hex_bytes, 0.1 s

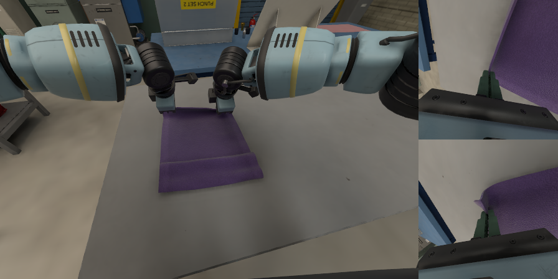R 36 334 454, -7 88 47, 14 48 -87, 4. L -136 322 446, -7 87 48, 11 49 -86, 2. Base. Head -3 48. Camera 379, 0 74 67, 100 0 0

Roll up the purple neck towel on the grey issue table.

80582E7F38867FA804FA77FD8607DD88D7FD804FF4800800800800800
